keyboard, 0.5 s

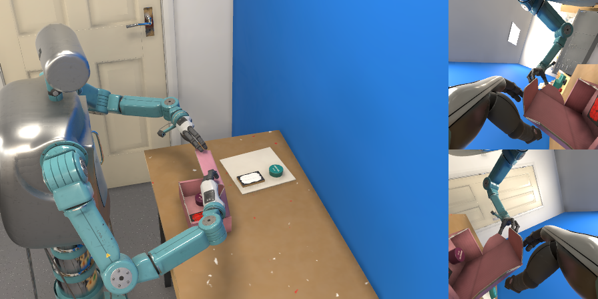R -22 1187 1367, 28 58 76, -30 -70 65, 72, tips 15 4 124, 21 92 125, 4 90 125. L -79 1187 1584, 62 58 -52, -6 70 71, 73, tips 15 -3 124, 21 -92 126, 4 -91 125. Base. Camera 2183, 0 60 80, 100 0 0

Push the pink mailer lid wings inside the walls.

R> d7 r3 w9 i8 e6 j15 z2 index 1 -1 0 L> d11 r3 s4 k14 q7 j9 thumb 0 1 0
